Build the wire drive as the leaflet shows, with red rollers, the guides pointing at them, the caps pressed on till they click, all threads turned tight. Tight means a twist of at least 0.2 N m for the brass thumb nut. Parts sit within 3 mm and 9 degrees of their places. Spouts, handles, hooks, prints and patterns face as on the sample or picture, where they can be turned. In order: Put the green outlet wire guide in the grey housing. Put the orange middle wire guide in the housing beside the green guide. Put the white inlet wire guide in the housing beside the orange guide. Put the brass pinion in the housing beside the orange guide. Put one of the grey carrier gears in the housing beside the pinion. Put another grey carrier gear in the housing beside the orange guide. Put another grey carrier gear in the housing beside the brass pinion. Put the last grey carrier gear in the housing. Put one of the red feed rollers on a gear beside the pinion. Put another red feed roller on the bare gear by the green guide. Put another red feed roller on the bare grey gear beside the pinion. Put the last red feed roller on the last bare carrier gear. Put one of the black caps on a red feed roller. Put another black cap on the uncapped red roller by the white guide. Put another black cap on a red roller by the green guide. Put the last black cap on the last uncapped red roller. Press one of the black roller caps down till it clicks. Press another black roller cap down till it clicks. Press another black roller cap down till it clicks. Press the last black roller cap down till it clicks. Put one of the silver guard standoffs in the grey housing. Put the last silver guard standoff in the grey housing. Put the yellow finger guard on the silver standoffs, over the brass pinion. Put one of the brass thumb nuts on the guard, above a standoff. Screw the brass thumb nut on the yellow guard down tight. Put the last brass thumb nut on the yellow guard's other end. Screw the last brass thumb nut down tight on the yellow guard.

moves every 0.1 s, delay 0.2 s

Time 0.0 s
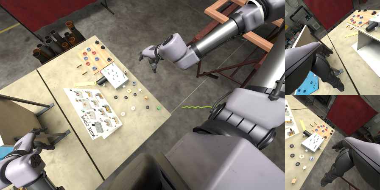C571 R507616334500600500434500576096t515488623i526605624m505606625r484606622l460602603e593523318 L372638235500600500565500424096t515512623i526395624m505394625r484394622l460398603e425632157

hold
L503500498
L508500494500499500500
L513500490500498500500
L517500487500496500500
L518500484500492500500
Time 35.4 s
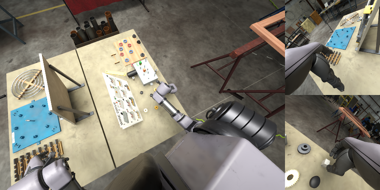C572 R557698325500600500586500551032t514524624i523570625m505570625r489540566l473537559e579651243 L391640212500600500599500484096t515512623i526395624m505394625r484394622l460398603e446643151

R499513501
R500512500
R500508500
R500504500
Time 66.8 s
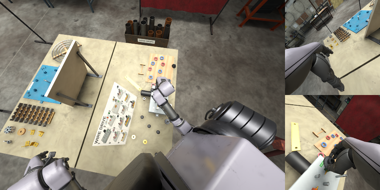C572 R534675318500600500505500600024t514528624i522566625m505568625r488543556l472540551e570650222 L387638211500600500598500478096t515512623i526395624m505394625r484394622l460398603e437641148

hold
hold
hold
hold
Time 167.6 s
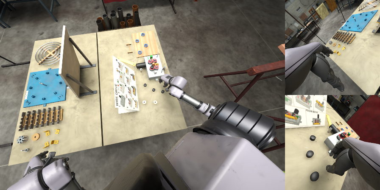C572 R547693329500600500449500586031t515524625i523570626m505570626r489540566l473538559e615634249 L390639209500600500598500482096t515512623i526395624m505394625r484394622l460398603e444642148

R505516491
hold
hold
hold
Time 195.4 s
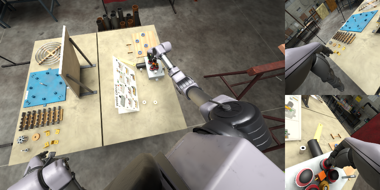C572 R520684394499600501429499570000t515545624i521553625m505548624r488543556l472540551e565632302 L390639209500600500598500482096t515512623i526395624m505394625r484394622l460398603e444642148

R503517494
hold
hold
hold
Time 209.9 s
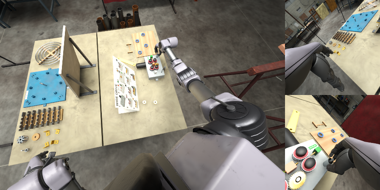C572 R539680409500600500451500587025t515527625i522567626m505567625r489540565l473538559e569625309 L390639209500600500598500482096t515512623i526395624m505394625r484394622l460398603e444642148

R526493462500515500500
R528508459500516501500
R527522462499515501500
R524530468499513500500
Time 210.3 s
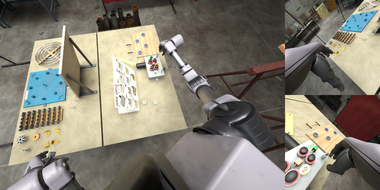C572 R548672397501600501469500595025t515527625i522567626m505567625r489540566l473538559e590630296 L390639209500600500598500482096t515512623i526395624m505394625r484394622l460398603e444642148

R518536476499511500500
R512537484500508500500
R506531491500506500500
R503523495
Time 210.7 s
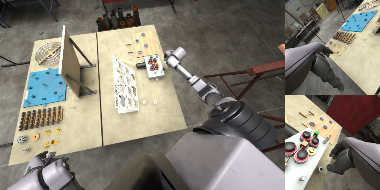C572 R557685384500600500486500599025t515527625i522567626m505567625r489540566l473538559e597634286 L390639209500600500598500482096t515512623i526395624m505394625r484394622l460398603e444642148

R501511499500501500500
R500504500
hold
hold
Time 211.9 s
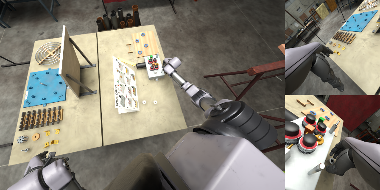C572 R556701382500600500490500600033t515523625i523571626m505571625r489540566l473538559e589639283 L390639209500600500598500482096t515512623i526395624m505394625r484394622l460398603e444642148

hold
R500501500
hold
hold
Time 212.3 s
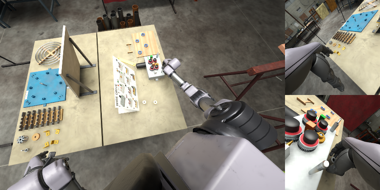C572 R556703383500600500490500600033t515523625i523571626m505571625r489540566l473538559e588640283 L390639209500600500598500482096t515512623i526395624m505394625r484394622l460398603e444642148

Rt500504500i500497500m500498500
Rt500507500i499494500m500495500
hold
Rt500506500i499494500m500495500
Rt500505500i499494500m500495500
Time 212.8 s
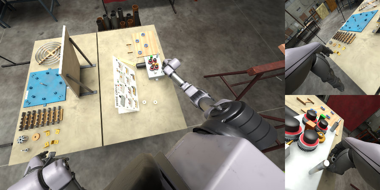C572 R556703383500600500490500600023t515528625i522566626m505567625r489540566l473538559e588640283 L390639209500600500598500482096t515512623i526395624m505394625r484394622l460398603e444642148

Rt500505500i499494500m500495500
Rt500505500i499493500m500495500
Rt500500499i500499499m500497500
Rt501508497i500495498m500498498r500500499l500500499
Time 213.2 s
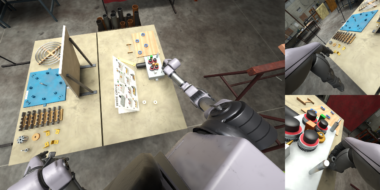C572 R556703383500600500490500600014t514532625i522561626m505561626r489540566l473538559e588640283 L390639209500600500598500482096t515512623i526395624m505394625r484394622l460398603e444642148

Rt502516495i499493497m500496497r500500497l500500497
R500498500t503520494i499490497m500493497
R500491500t502518494r500500497l500500498
R500481499500499500500r500500497l500500498
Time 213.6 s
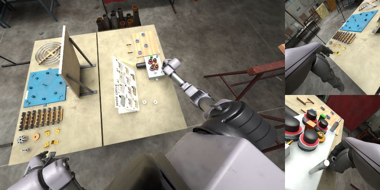C572 R556703383500600500490500600012t515534624i522560626m505561625r489540564l473538557e588640283 L390639209500600500598500482096t515512623i526395624m505394625r484394622l460398603e444642148

R499469498500497500500i499489496l500500498
R497460495500494500500m500492496r500500497l500500498
R494454490500491500500
R491453484499488500500r500501497l500501498
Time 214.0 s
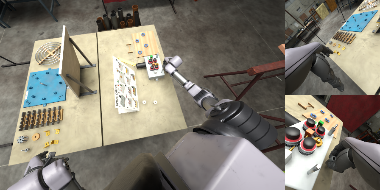C572 R555691381500600500486500599012t514534624i522560626m505561625r489540560l473538555e595636284 L390639209500600500598500482096t515512623i526395624m505394625r484394622l460398603e444642148

R487457478499485500500
R485464475499483500500
R485475475499483500500m500493497r500501498l500501498
R488486479499485501500
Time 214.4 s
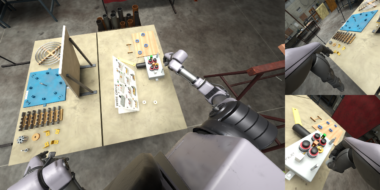C572 R550673373501600500467500594012t514534624i522560626m505560625r488541557l473539553e609627285 L390639209500600500598500482096t515512623i526395624m505394625r484394622l460398603e444642148

R491496485500488501500
R495502492500491501500
R498504497
hold
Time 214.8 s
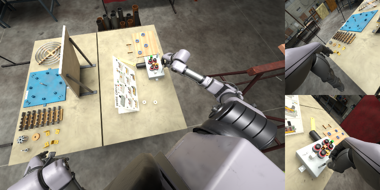C572 R547670367500600500451500587012t514534624i522560626m505561625r488542556l472539551e615622285 L390639209500600500598500482096t515512623i526395624m505394625r484394622l460398603e444642148

hold
hold
R499503499
R499505498499500499500
R499507498
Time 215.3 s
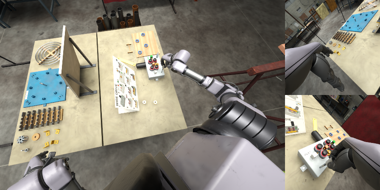C572 R546671366500600500450500586012t514534624i522560626m505561625r488542556l472539551e615622285 L390639209500600500598500482096t515512623i526395624m505394625r484394622l460398603e444642148

R500506500
R500506500
R500505500
R500504500
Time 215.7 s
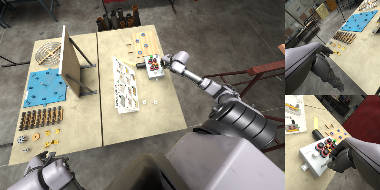C572 R546674366501600499450501586012t514534624i522560626m505561625r488542556l472539551e613625284 L390639209500600500598500482096t515512623i526395624m505394625r484394622l460398603e444642148

hold
R500500500
hold
R500501500
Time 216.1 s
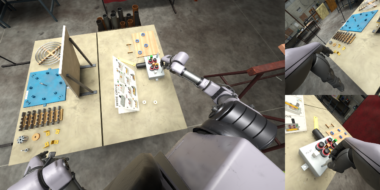C572 R546675366501600499450501586012t514534624i522560626m505561625r488542556l472539551e612626283 L390639209500600500598500482096t515512623i526395624m505394625r484394622l460398603e444642148

R500507500
R500514500
R500520500
R500523500
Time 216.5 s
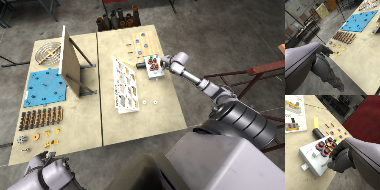C572 R546678366501600499450501586012t514534624i522560626m505561625r488542556l472539551e611628282 L390639209500600500598500482096t515512623i526395624m505394625r484394622l460398603e444642148

R500523499
R500520499501500500500
R500515500
R500510500
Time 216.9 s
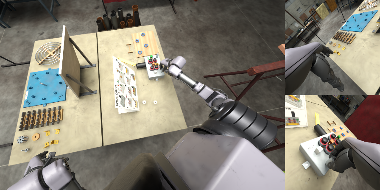C572 R546687366500600499450501586012t514534624i522560626m505561625r488542556l472539551e606633279 L390639209500600500598500482096t515512623i526395624m505394625r484394622l460398603e444642148

R500505500
hold
hold
hold
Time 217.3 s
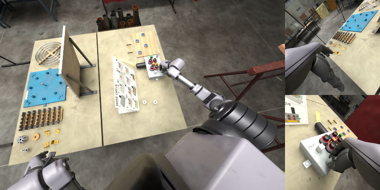C572 R546690366500600500450500586012t514534624i522560626m505561625r488542556l472539551e604635278 L390639209500600500598500482096t515512623i526395624m505394625r484394622l460398603e444642148

Rt501509498i500495499m500497499
Rt500499500i500499500m500499500
Ri500501500m500501500
hold
Rt500500499i500501500m500501500
Rt500499500i500501500m500501500
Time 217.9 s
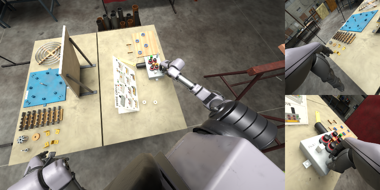C572 R546690366500600500450500586015t514531625i522561626m505562625r488542556l472539551e604635278 L390639209500600500598500482096t515512623i526395624m505394625r484394622l460398603e444642148

Rt500495500i501505500m500505500r500500501
Rt501495500i501506499m500505500r500499505l500499504
Rt501497500i500504499r500498506l501498505
Ri500501500m500501500r500498506l500498505
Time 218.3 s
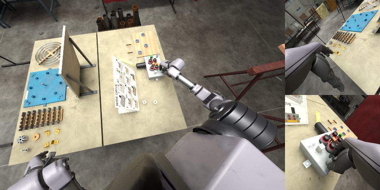C572 R546690366500600500450500586021t514529624i522565626m505565625r488542556l472539551e604635278 L390639209500600500598500482096t515512623i526395624m505394625r484394622l460398603e444642148

R500496500m500499500r500499505l500499504
R500487500m500499500r500500504l500500503
R500482500500497500500
R500481500500492500500l500500501
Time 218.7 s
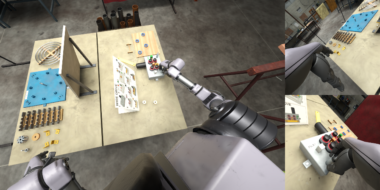C572 R546688366500600500450500586025t515527624i522567626m505567625r489540564l473537558e605634278 L390639209500600500598500482096t515512623i526395624m505394625r484394622l460398603e444642148

R500485500500487500500l500500501
R501488500500484500500
R501490499500483500500
R501492499499482500500
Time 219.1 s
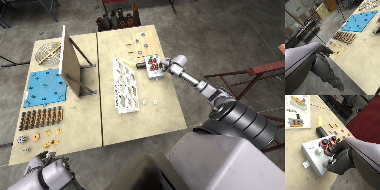C572 R546681366501600500439500579025t515527624i522567626m505567625r489540566l473537559e612626283 L390639209500600500598500482096t515512623i526395624m505394625r484394622l460398603e444642148

R501493499499482500500
R501493500500482501500
R502493499500482501500
R502494499500482500500
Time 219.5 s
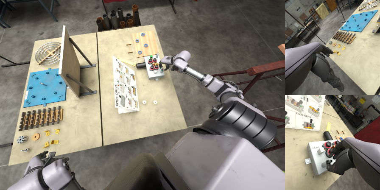C572 R547678365501600500421501561025t515527624i522567626m505567625r489540566l473537560e616618288 L390639209500600500598500482096t515512623i526395624m505394625r484394622l460398603e444642148

R501495500500483500500
R500496500500484500500
R501497499499486500500
R501498500499490500500
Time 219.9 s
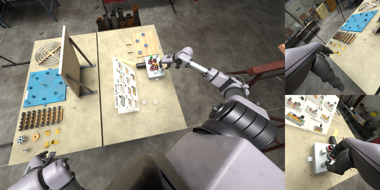C572 R547676365500600500408500539025t515527624i522567626m505567625r489540566l473537560e617614293 L390639209500600500598500482096t515512623i526395624m505394625r484394622l460398603e444642148

R500499500500495500500
R499500500500498500500
hold
hold
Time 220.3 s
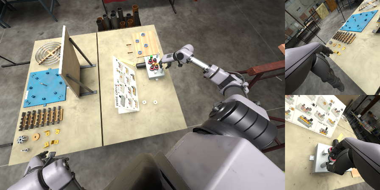C572 R547675365500600500404500527025t515527624i522567626m505567625r489540566l473537560e616613294 L390639209500600500598500482096t515512623i526395624m505394625r484394622l460398603e444642148

hold
B500497503
B501491511
B503482523
R501499501 B504473535
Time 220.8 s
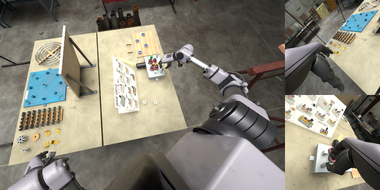C572 R547675365500600500404500526025t515527624i522567626m505567625r489540566l473537560e616613297 L390639208500600500599500483096t515512623i526395624m505394625r484394622l460398603e446642148

B505464546
B507455557
B508449565
B509444572
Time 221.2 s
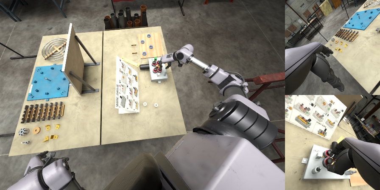C572 R537675375500600500403501523025t515527624i522567626m505567625r489540566l473537560e608613312 L386639213500600500599500487096t515512623i526395624m505394625r484394622l460398603e446642154

B510441576
B511439579
B511438581
B511438580
